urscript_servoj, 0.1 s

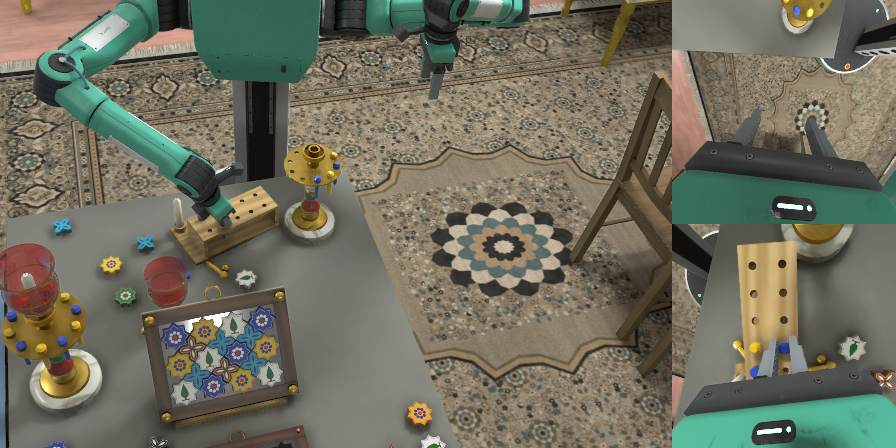R joints 97 27 -112 94 -65 65 -77, 556 -55 891, -23 25 -94, 73 69 0, 16. L joints 138 66 -102 104 -63 115 -40, 457 402 1260, 1 0 -100, -99 -14 -1, 65. Torso joints 607. Base. Camera 1793 105 2298, -66 6 -75, 1 100 7
servoj([1.6845, 0.4779, -1.9480, 1.6385, -1.1299, 1.1288, -1.3377]) # right
rq_move(218) # right
servoj([2.4000, 1.1548, -1.7798, 1.8165, -1.1016, 2.0089, -0.6985]) # left
rq_move(104) # left
set_torso([0.607])
set_base([0.000, 0.000, 0.0000])

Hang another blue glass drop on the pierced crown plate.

servoj([1.6863, 0.4782, -1.9470, 1.6389, -1.1282, 1.1309, -1.3373]) # right
rq_move(255) # right
